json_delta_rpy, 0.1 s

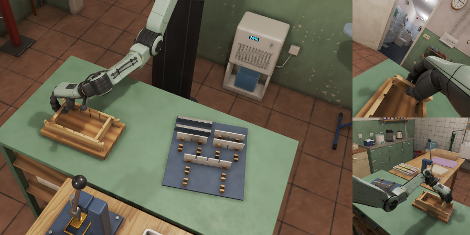R 595 -478 120, 1 -29 -96, -33 -91 27, 8, tips 20 43 148, 31 70 150, 8 70 150, -13 52 68. Base. Camera 1602 -65 1333, -64 4 -77, -2 100 7

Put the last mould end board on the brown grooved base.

{"arm": {"position": {"x": -0.7, "y": -2.8, "z": -0.7}, "rotation": {"roll": 2.9, "pitch": -1.0, "yaw": -0.1}, "grip": 0.00}}
